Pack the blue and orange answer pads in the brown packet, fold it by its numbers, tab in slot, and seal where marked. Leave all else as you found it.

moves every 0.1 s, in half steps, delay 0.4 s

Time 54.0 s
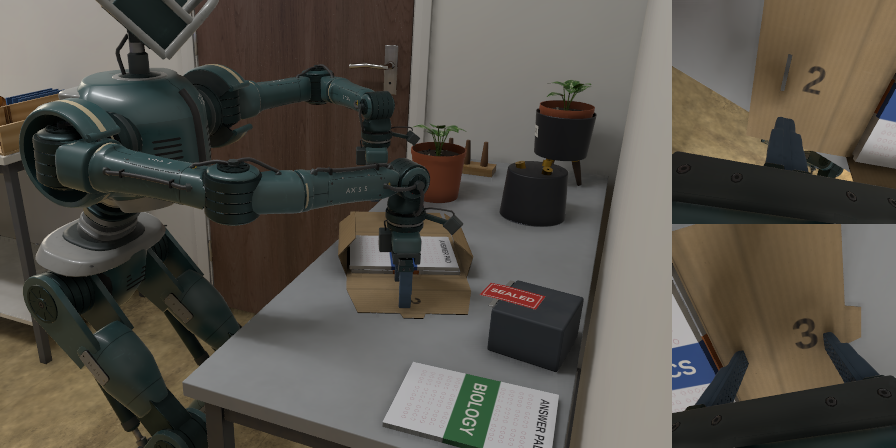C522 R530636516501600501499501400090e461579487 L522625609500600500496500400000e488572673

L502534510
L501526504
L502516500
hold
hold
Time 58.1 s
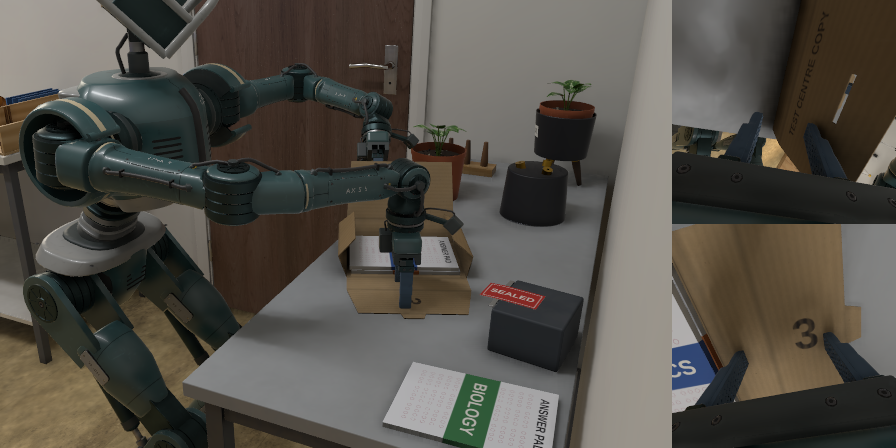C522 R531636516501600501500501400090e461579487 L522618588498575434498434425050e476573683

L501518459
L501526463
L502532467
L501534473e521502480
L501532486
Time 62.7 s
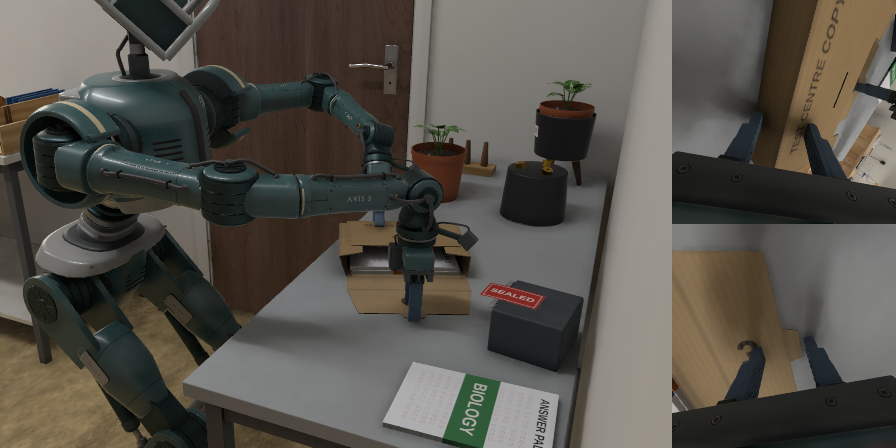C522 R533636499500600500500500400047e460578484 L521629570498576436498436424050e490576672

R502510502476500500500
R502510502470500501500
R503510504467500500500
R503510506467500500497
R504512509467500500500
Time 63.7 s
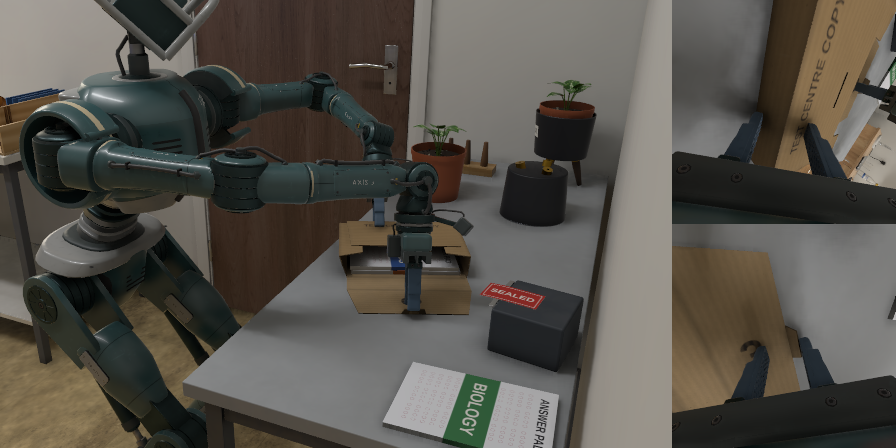C522 R533634501499595469499469405035e463576492 L521629570498576436498436424050e490576672

hold
R504520509502500500497
hold
R503518506502500500497
hold
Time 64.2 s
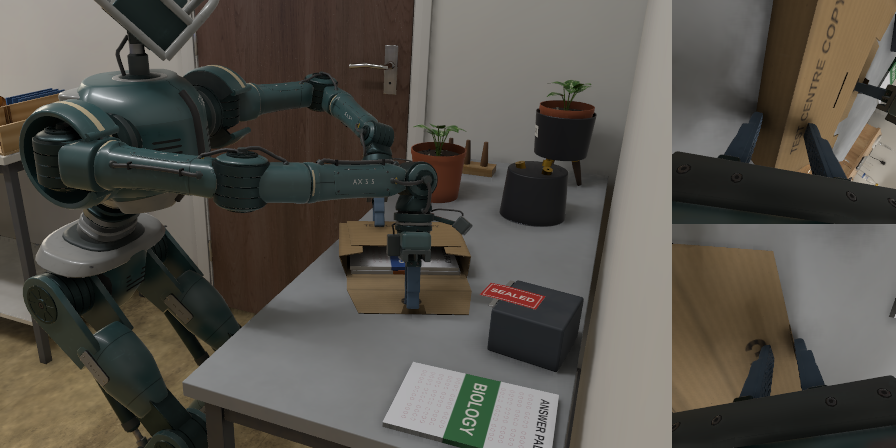C522 R533635502499595470499470405026e463576494 L521629570498576436498436424050e490576672

hold
hold
R503506504
R500496502504500499482
R491486494510500498500
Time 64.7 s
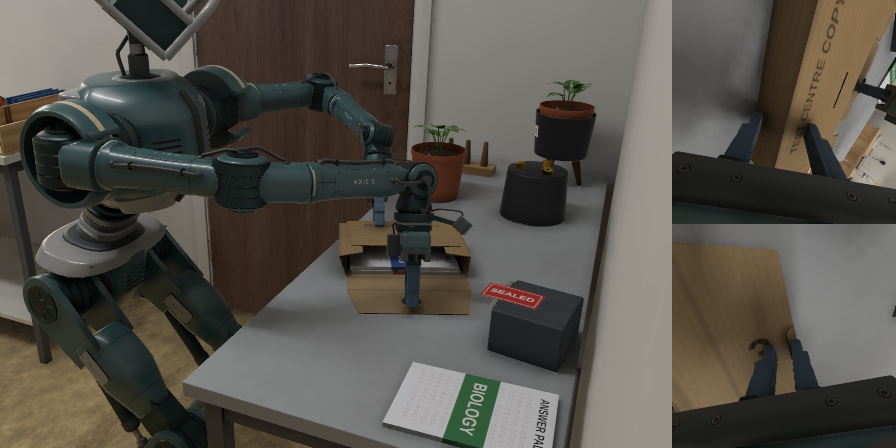C522 R533635503499595470499470405018e463576494 L521629570498576436498436424050e490576672

R478478478516502499500e477480433
R464482470526500499500
R457490467533500500500
R455500468531500500500
R462508472526500499500
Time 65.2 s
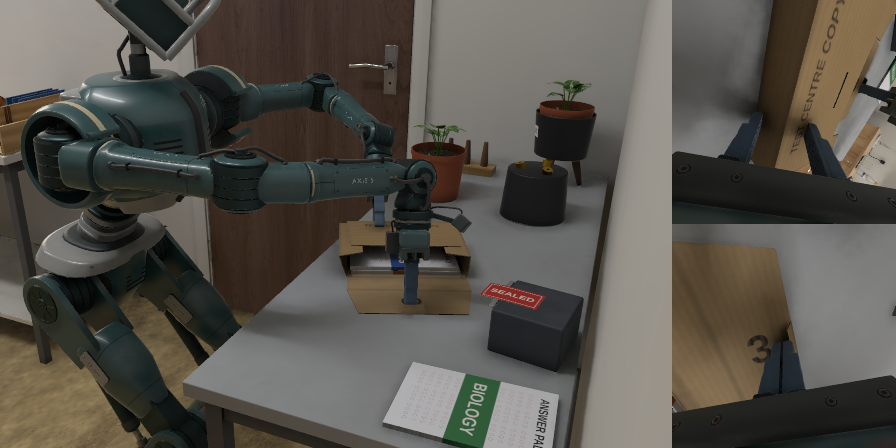C522 R532633502500597475499475403000e463576491 L521629570498576435498435424050e490576672

R479520484516500501500
R492526491
R498524500
R500520500500500500500
R502516500
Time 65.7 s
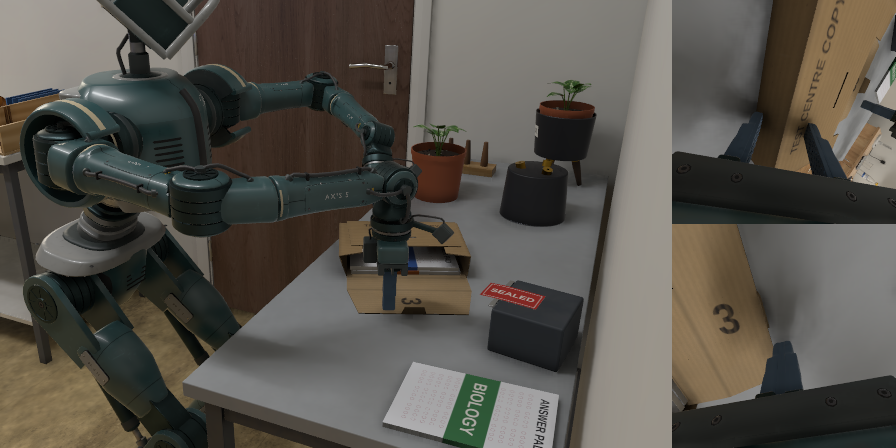C522 R522632494501600499499499400000e452576469 L521629570498576435498435424050e490575672

R502516500
hold
hold
R501512516 L502504498
R501508528 L501504494
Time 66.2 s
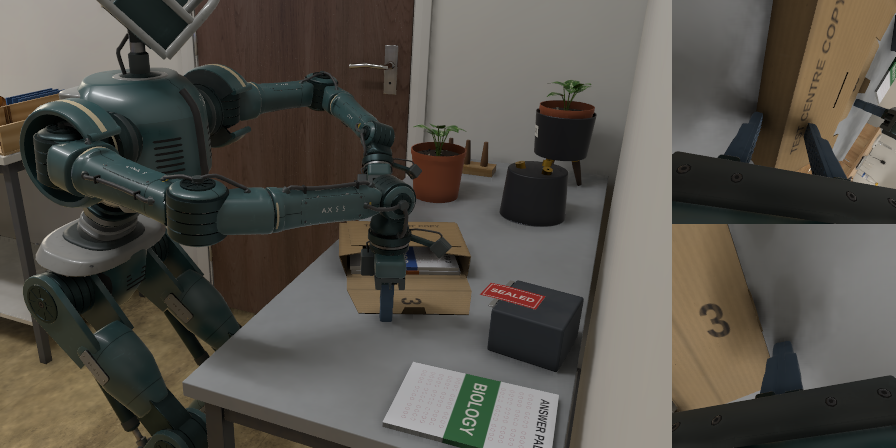C522 R522636494500600500499500400000e451579468 L521629570498576435498435424050e490575672

R502498532
R502490520
R501496506
R501510496
R501516504
R501508514504498499500
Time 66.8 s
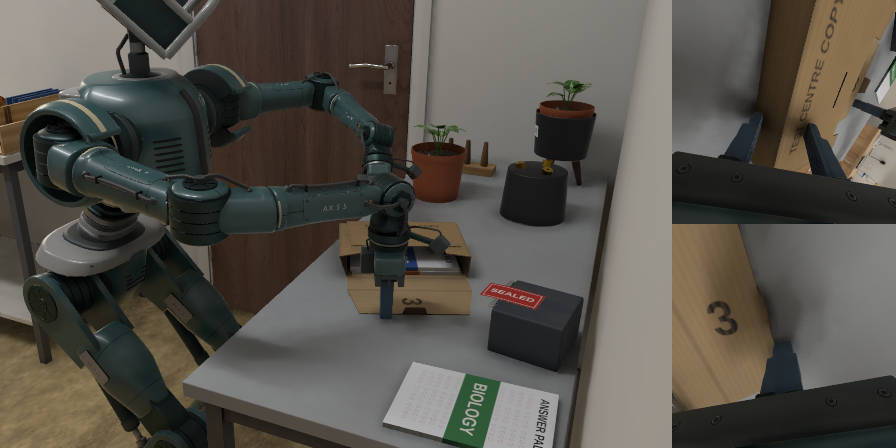C522 R522636496500600499498499400000e452579469 L521629569498576436498436424050e490575671

R501500518516498501500
R501490518533498500500e489504486
R501482518540500499500
R501478516540500499500
R501480514541500501500
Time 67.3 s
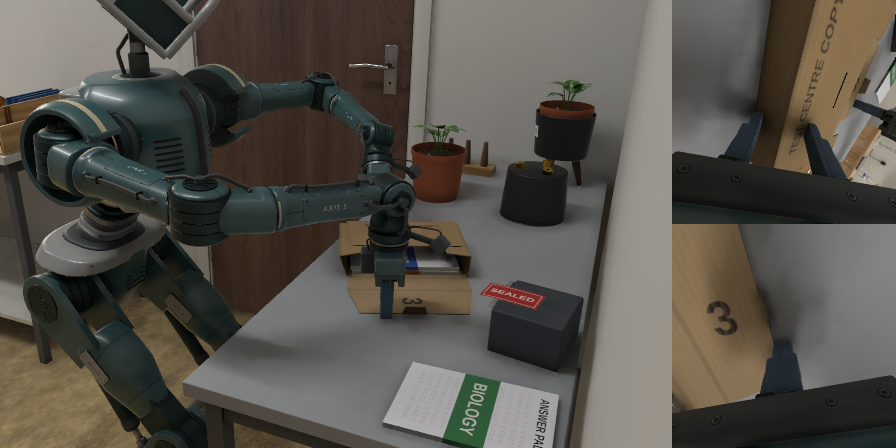C522 R522636496500600500499500400000e452579469 L521629569498577436498436423050e490575671

R501482516543498500500
R501482516543498500500
R501484516542500498500
R501486516540500499500
R501488516541500501500
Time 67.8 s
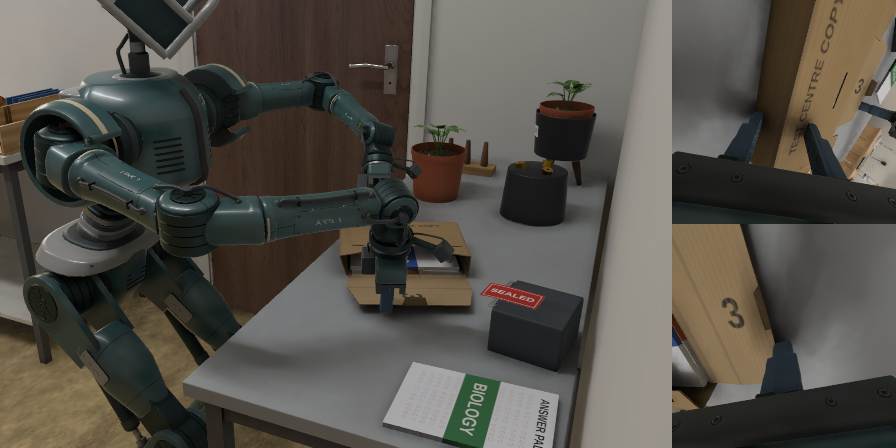C522 R522632497500596530499529404000e448582465 L521629569498577436498436423051e490575672

R501488516541500501500
R501488514538500499500
R501488516526500499500
R500488524514500499500
R500478531502500500500
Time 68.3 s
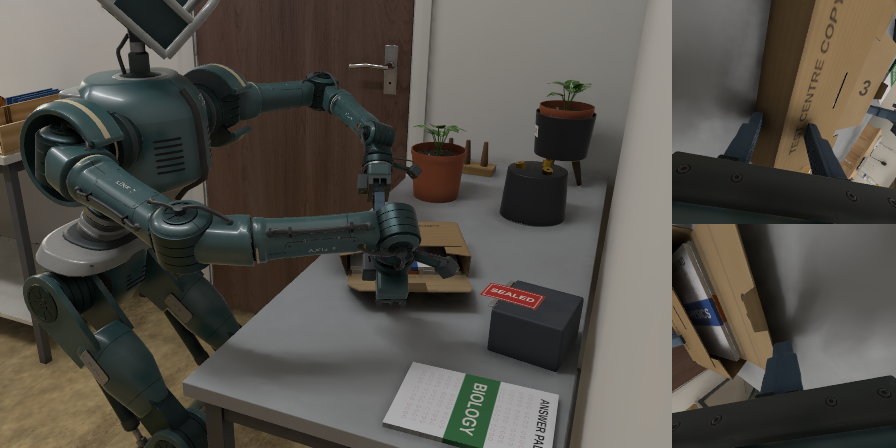C522 R522628499500579561500561421000e446587464 L521629569498577436498436423051e490575671

R500468535496500501500
R502454542492500501500e506474497
R503450550488500500500
R503454560486500501500
R502464569486500501500
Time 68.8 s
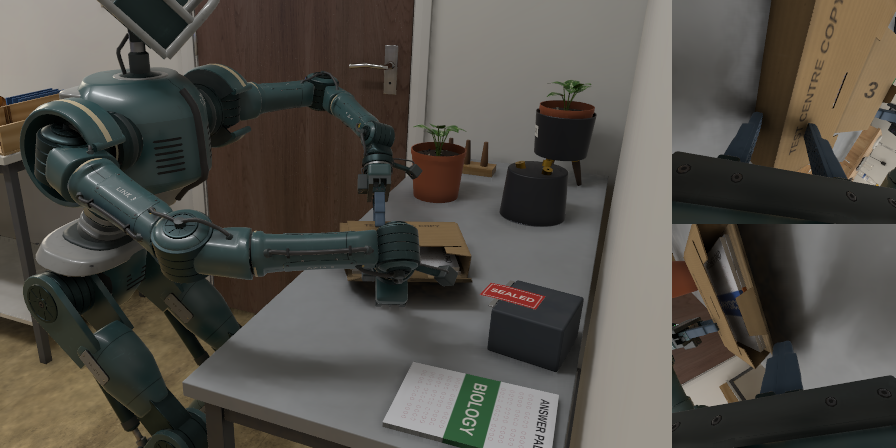C522 R522624505500566575500575434000e446591465 L521629569498577436498436423051e490575671

R502474577488500500500
R500484579490500500500
R501494583482500499500
R501506581471500499500e532466543
R501520573465500500500
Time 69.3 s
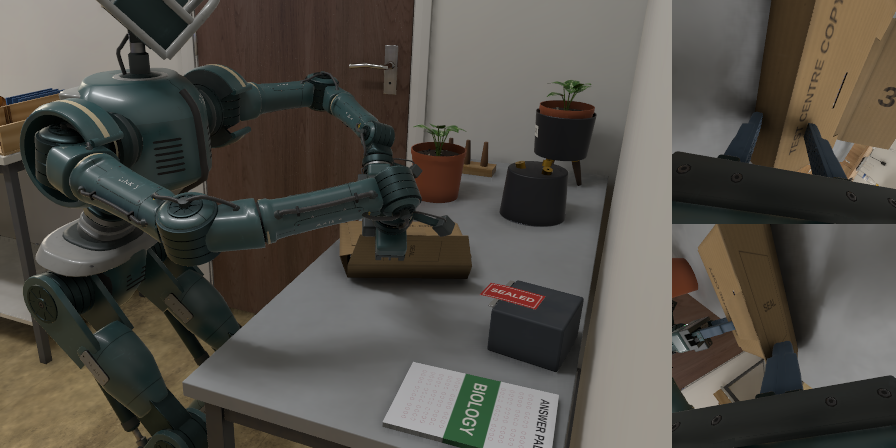C522 R522613519500574568499568426000e449584466 L521629569498577436498436423051e490575671

R502530555464500501500
R502534534465500500500
R503532514467498500500
R502528498467500500500
R500524490471500499500
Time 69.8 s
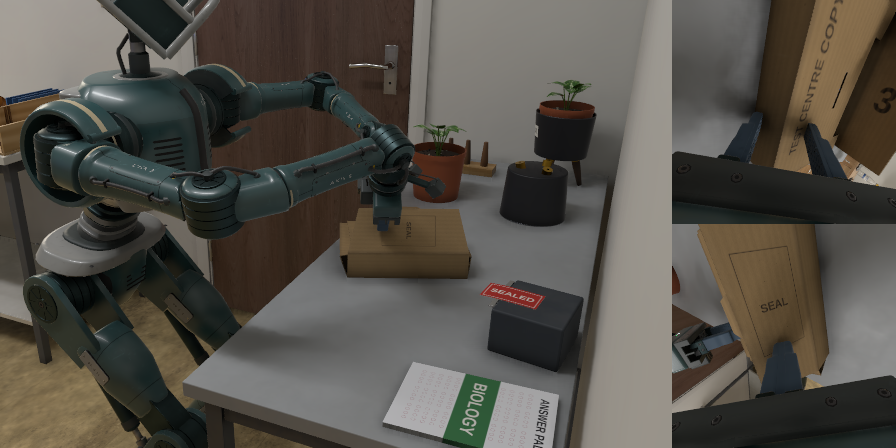C522 R522613539500586551499551414000e456577476 L521629569498577436498436423051e490575671

R500516490484500501500
R499510492494500501500
hold
hold
hold
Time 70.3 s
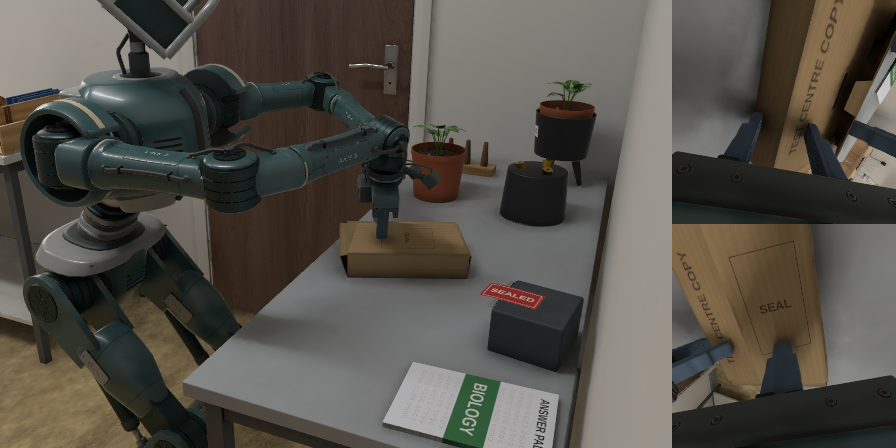C522 R522620543500597524500524403000e461573486 L521629569499577436498436423051e490575671

R500504500
R502506498
R500508498
R500508500
R501510504
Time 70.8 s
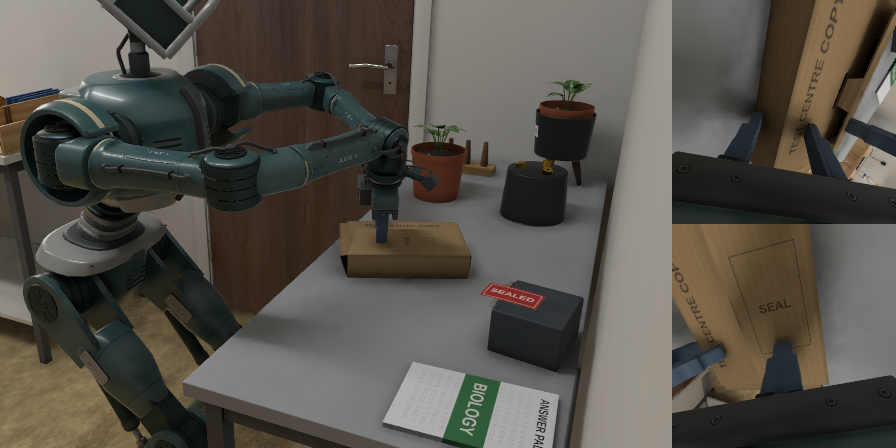C522 R522621542500598521499521402000e461573486 L521629569498577436498436423051e490575671

R501510506
R501512506
R501514504
hold
hold
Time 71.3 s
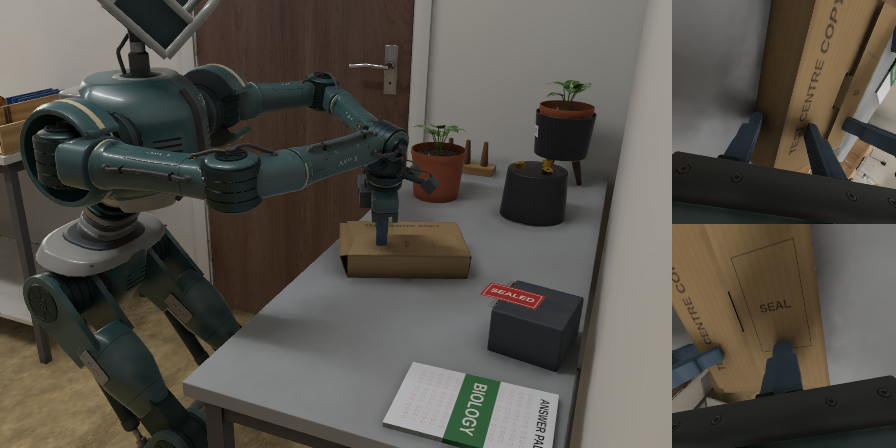C522 R522623542500598521499521402000e461574486 L521629569499577436498436423051e490575671

R500498502 L501496504500500500509
R500484502500500500540 L500488510
R502474500502502500500 L500472524
R503472495502506498500 L500458533500502500460
R512482488503518493500e492484479 L500460524500502500460e486492515
R517490481506528489500 L501470508500500500460e495490507
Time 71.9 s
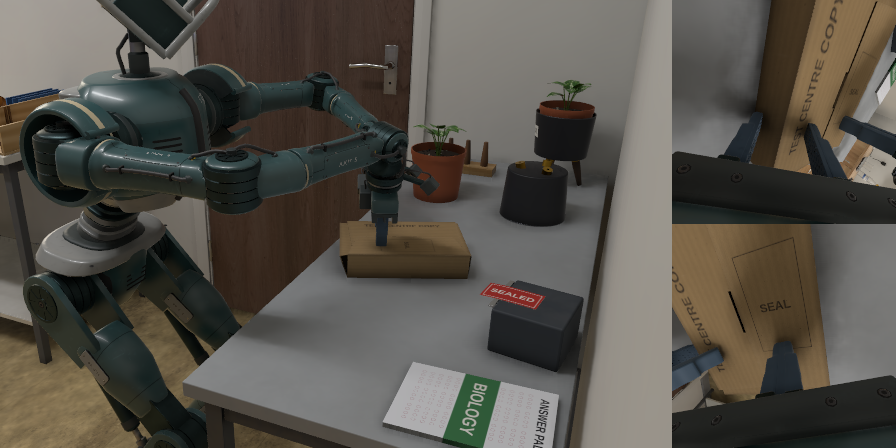C522 R522623543500598521499521402000e461574487 L521629569499577436498436423052e490575671

R518494476508534486500 L500476500500500500460
R520494476507536484500 L500478498500500500462
R520494476507536484500 L500486500
R520494474508534486500
R520494474508534486500 L500500500
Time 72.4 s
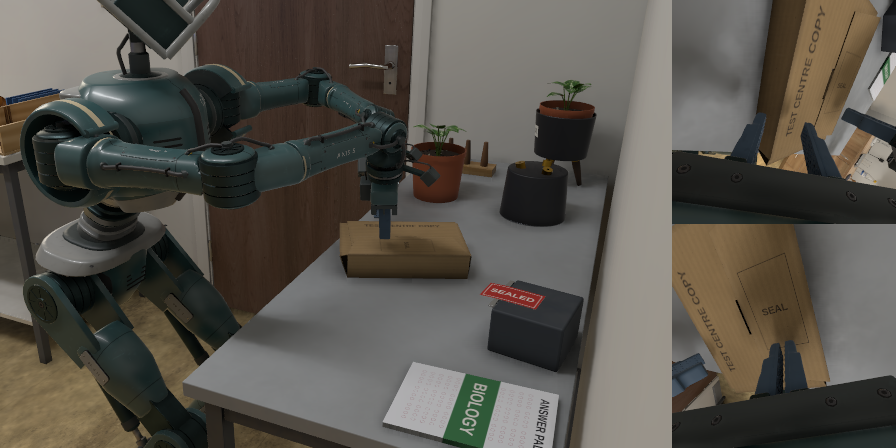C522 R524618541507597523489523403009e460571483 L522621575498577436498436423038e486573675

R520494474508534486500
R520496474508536486500
R520494474508536486500
R520494474507534484500e486496478
R517494472507534484500e486496478
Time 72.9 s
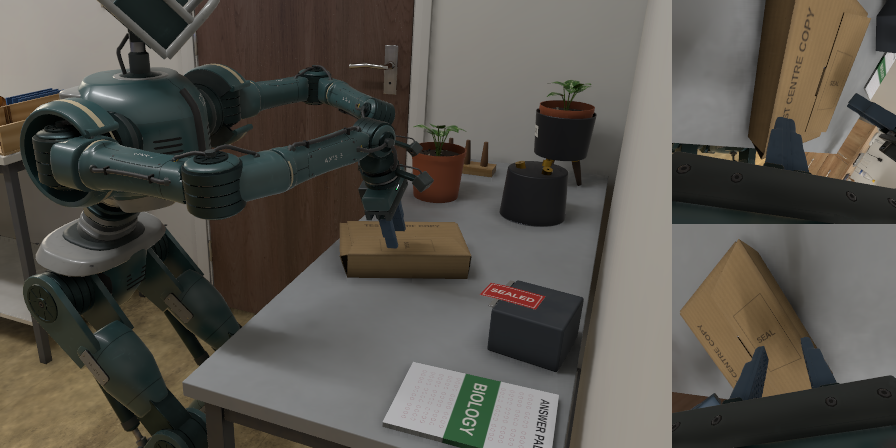C522 R529616534526593524463533413040e455571474 L522618575498577436498436423000e486572676

R517494472508534486500e489496484
R517494472508536486500
R519492472508536486500
R519490472508534486500
R517494472508534486500
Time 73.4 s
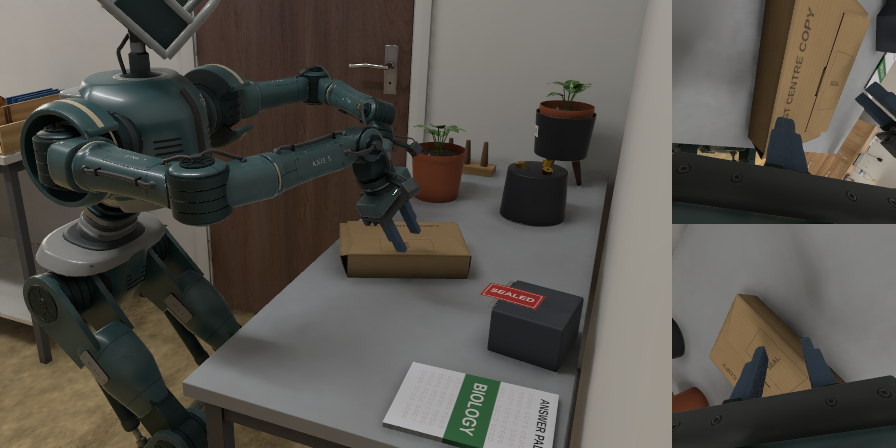C522 R534615527545587519443544431040e452571468 L522618574498577436498436423000e486572675

R517494470507536484500
R517494470507536484500
R517494470508534486500e500502498
R517494470506534487500e502498502
R515492471506536487500
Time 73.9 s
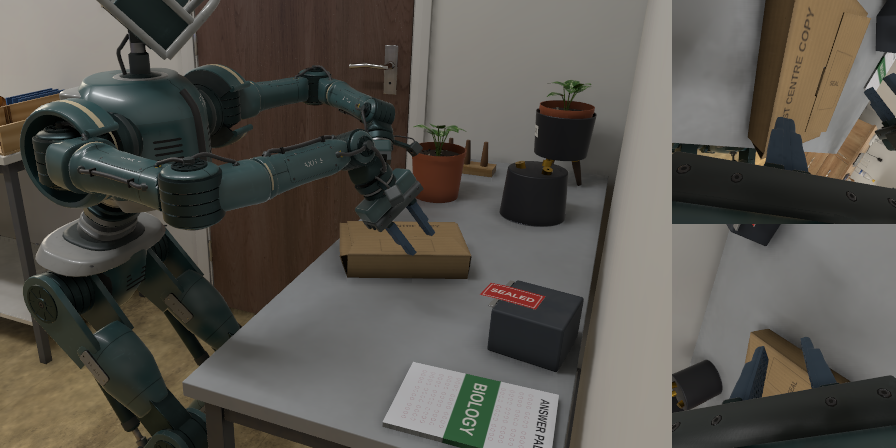C522 R539613520560580508431556455040e450572466 L522618574498577436498436423000e486572675

R515492471508536486500
R515494469508534486500
R515492469507534484500
R515492471507536484500
R515494471508536486500
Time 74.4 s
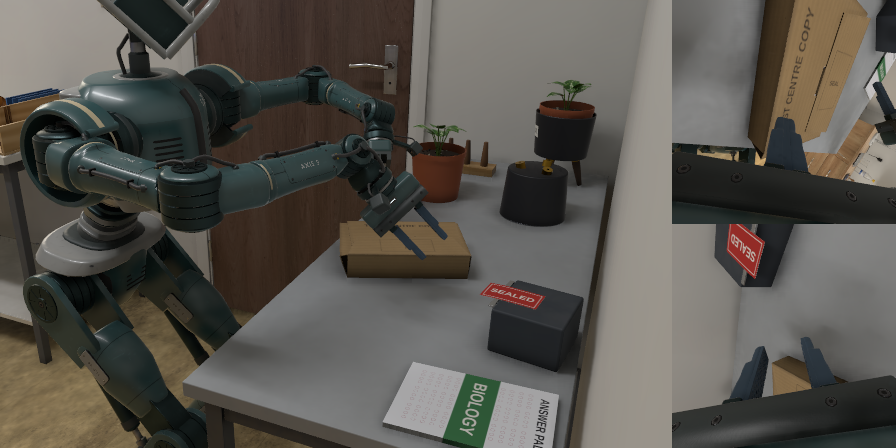C522 R543611512569572492428567481040e450572466 L522618574498577436498436423000e486572675

R513494471506534487500
R513494469506534487500e509524517
R514496467508534486500e510534519
R519510460506532487500e508552523
R522522455504526489500e504556522
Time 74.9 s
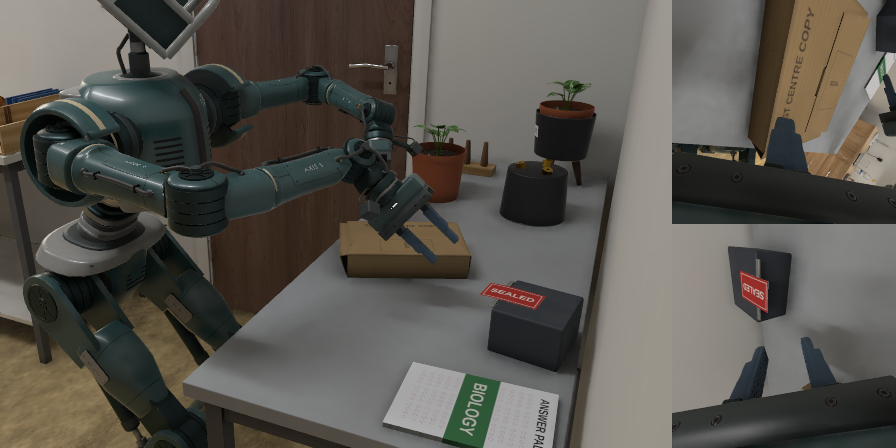C522 R547609504572564474436576509040e451575468 L522618574498577436498436423000e486572675

R517528462503516493500e499550514
R513524473e495538507
R508514486e496520503
Re498506500
hold
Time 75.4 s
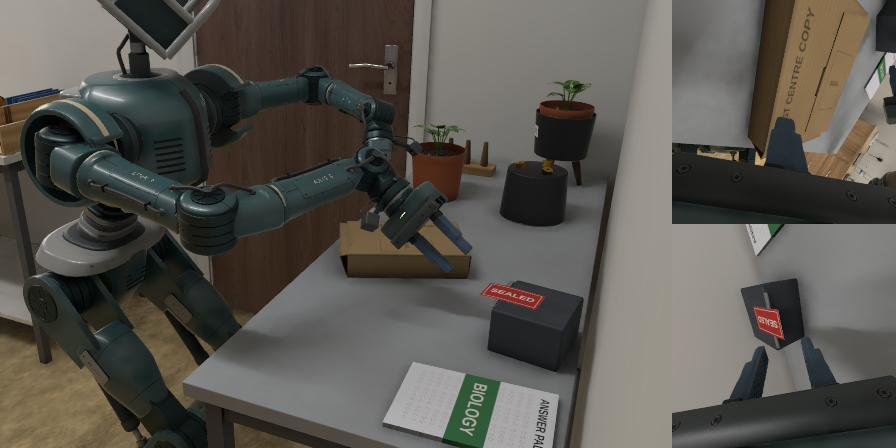C522 R552612493569558456451581531040e453588474 L522618574498577436498436423000e486572675

hold
hold
hold
L498500500
hold
hold
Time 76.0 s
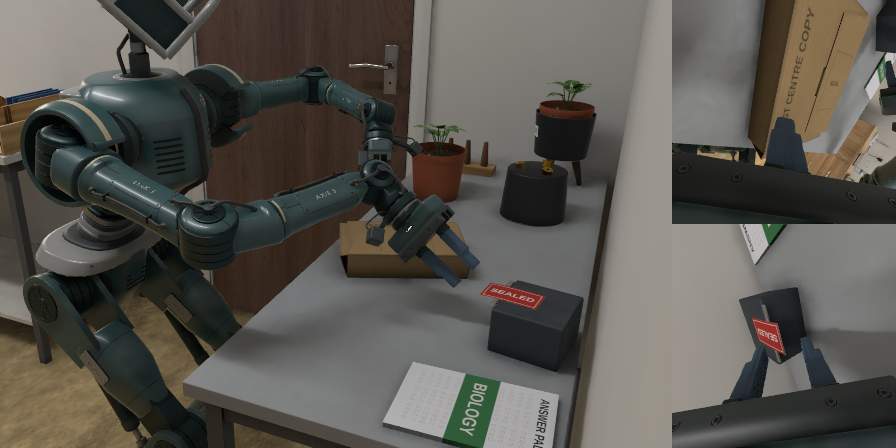C522 R554614491569557456452582531040e453590474 L522618574498577436498436423000e486572675

hold
R508504497500500500486
R515508493e502514512
R524514489e506520521
R530516486e506514521
R530512484
R526508485
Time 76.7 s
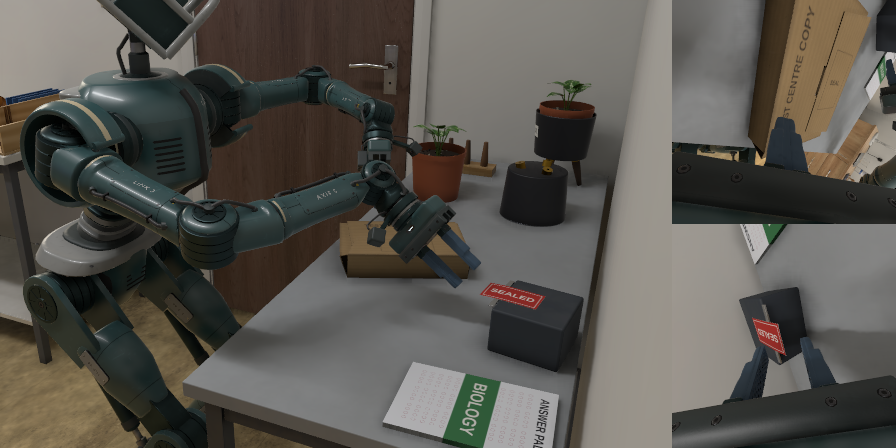C522 R555615490569557456452582531030e453591475 L521618575498577436498436423000e486572676

R522504488500498500500
R516504489
R509502492
hold
hold
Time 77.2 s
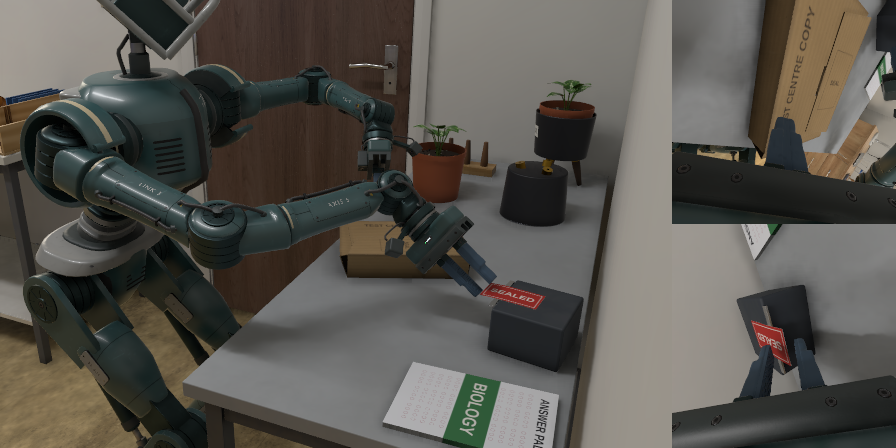C522 R562618487569558456452582531026e455593480 L521618575498577436498436423000e486572676

R500500500500500500474
R500500500
hold
hold
hold
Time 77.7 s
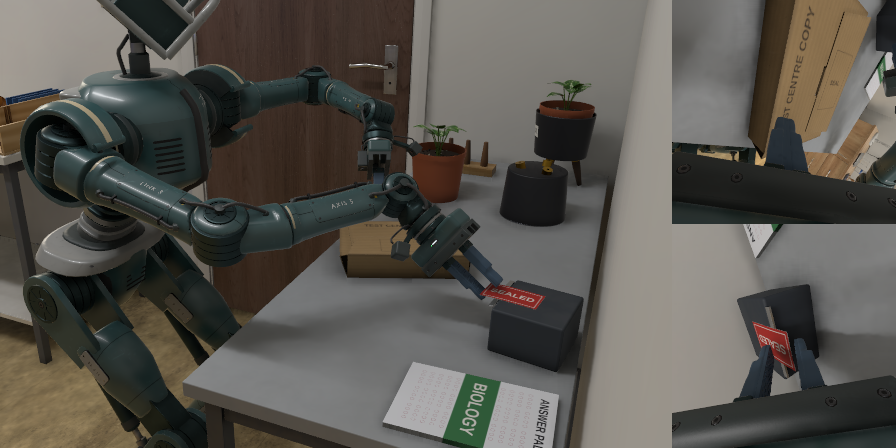C522 R563618486569558456452582531026e456592481 L521618575498577436498436423000e486572676

L500500500
R498504502
R494498503
R491490506
R486478511
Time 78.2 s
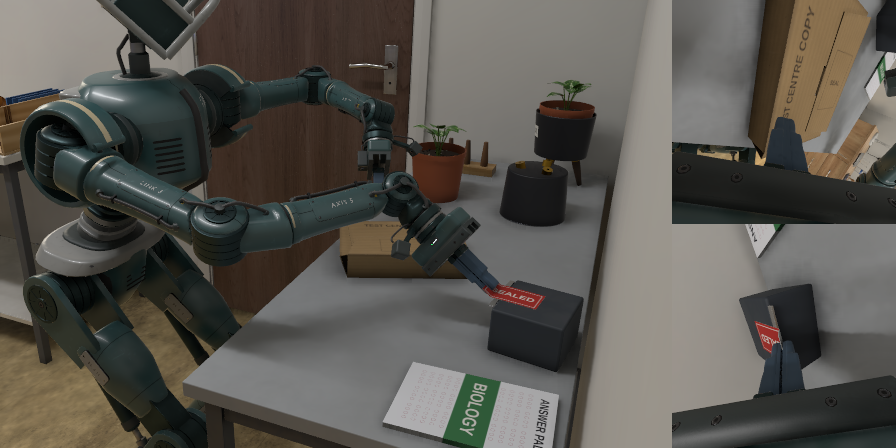C522 R563617486569557456452582531000e456592481 L521618575498577436498436423000e486572676

R482470513
R473466517
R465462521
R456464526e492490479
R453468531e491502485
